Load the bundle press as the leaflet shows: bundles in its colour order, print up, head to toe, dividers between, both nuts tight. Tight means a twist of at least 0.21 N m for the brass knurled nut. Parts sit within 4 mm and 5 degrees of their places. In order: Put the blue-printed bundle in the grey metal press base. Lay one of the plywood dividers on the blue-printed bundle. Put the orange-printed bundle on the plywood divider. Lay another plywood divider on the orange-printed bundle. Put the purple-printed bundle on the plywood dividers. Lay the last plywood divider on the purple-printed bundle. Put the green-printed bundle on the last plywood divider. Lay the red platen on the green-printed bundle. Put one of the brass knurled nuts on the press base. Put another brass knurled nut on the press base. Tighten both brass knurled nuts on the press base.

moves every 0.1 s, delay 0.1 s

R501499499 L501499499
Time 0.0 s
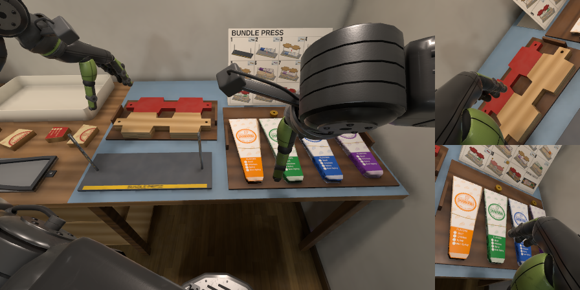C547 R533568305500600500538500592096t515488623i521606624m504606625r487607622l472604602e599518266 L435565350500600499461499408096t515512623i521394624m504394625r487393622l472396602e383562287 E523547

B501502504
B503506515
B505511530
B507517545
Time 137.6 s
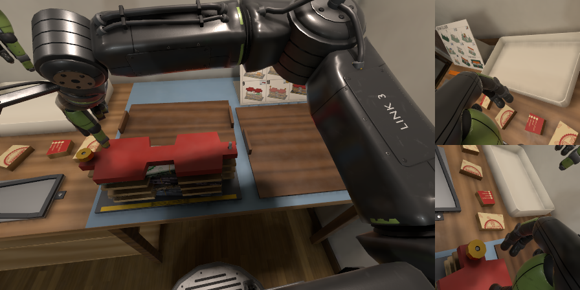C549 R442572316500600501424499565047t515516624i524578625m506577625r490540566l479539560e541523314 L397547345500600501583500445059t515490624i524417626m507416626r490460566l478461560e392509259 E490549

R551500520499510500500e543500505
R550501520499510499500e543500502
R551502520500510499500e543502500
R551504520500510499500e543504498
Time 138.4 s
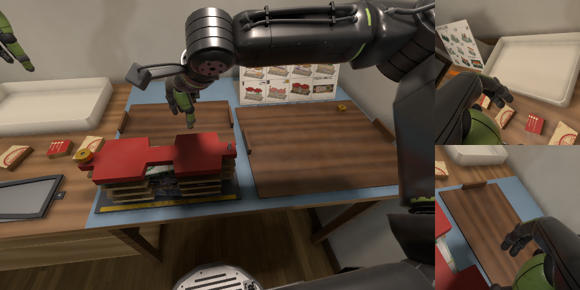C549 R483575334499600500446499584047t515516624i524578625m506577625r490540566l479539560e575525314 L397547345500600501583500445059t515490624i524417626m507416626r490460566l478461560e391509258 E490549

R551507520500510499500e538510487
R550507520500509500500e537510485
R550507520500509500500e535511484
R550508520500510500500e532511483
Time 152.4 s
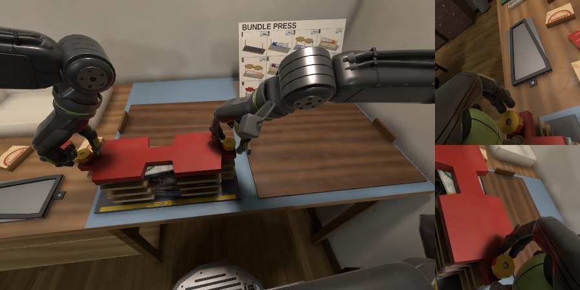C549 R508583319500600500423499564041t515519625i524575626m506574625r490540562l479539557e605534301 L427583310500600500594500535039t515480624i524426625m506426625r490460567l478461560e401508269 E490549

R498499500r500500502 L499499498
R497499501 L498500497
R496499502r500499501l501500501 L496500497
R494500501r500499501 L496499496
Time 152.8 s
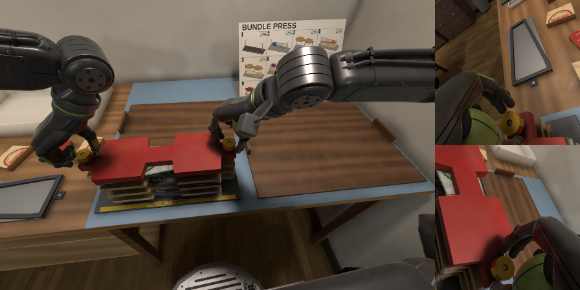C549 R507583319500600500423499564040t515519625i524574626m506574625r490541565l478539559e604534301 L426583309500600500594500535039t515481624i523426625m506426625r490460567l478461560e400508269 E490549

R487500497 L495499487
R480499496 L492500480
R477498503500500499500 L485500482
R480498512t502508499 L479500490t500496500
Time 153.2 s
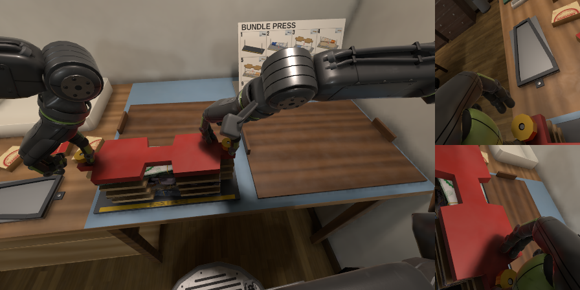C549 R501583319500600500423500564047t515513625i524574626m506574625r490540566l479539560e598533305 L423583304500600500594500535042t515484624i523426625m506426625r490460567l478461560e396508266 E490549

R490499520t500510499 L478500502t501495500
R502499523t497510499 L482499512t502496500
R514499519t495507499 L493499520t504497500
R522500510t493502500 L505499522t504500500
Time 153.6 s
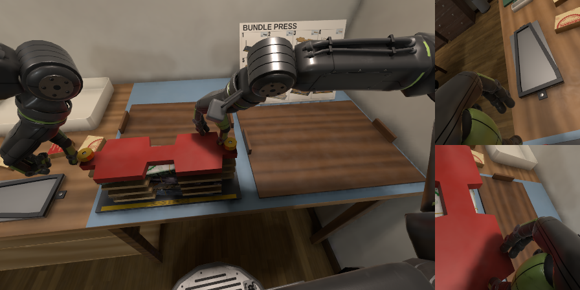C549 R499582327501600500423501564035t519524624i524574626m506574625r490540566l479539560e595533308 L416583306500600500594500535036t513477624i523426625m506426625r490460567l478461560e393510262 E490549

R524500498500500501500t494498500e522502486 L516499517t503503500
R521500487t495494501 L522499508t503507501
R511500479t498491501 L523499496t500509501
R500499476t501490501 L520499486t497509501
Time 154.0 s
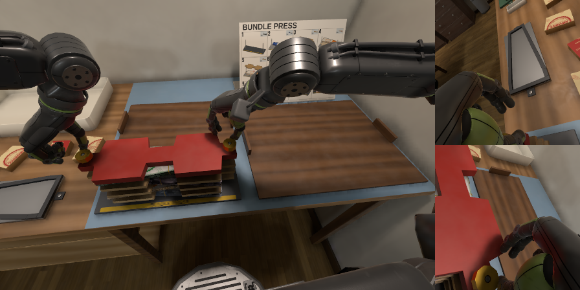C549 R507583325500600500423500564032t511527623i524574626m506574625r490540566l479539560e602534302 L421584311500600500594500535035t520476624i523426625m506426625r490460567l478461560e397510266 E490549

R488499480t504491501 L510499478t494507500e501494495
R479499487t508495501 L499499476t493503500
R476499499t510500501 L486500481t493498500
R480499512t508506500 L479501490t496497500
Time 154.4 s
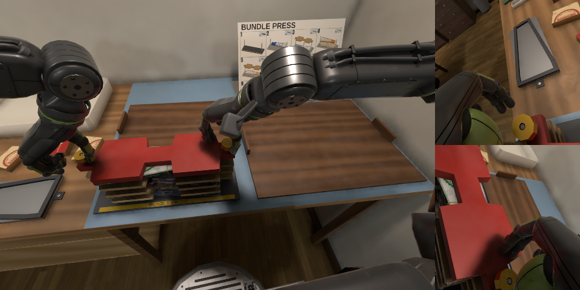C549 R500583319500600500423500564050t514510625i524574626m506574625r490540566l479539560e596532307 L422583303500600500594500535044t514486625i523426625m506426625r490460567l478461560e395508264 E490549

R490499520t504510500 L479500503t499496500
R502499523t500511500 L484499513t502496500
R514499519t496510500 L493499519t504496500
R522500511e518502489 L504499522t506498500
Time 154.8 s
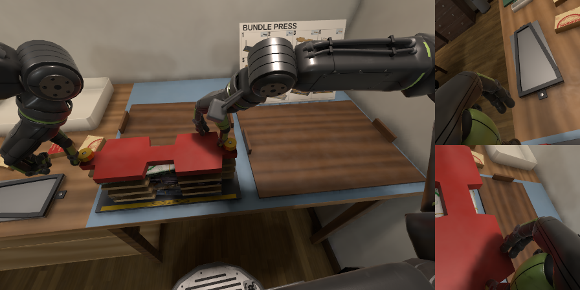C549 R500582327500600500423500564036t523524624i524574626m506574625r490540566l479539560e597534308 L416583307500600500594500535037t510478624i523426625m506426625r490460567l478461560e393510263 E490549

R524500499t492499500 L516499518t507502500
R522501487t492494500 L523499509t505506501
R512501478t494490501 L524499497t502509501
R500500475t499487501 L520499485t498510501
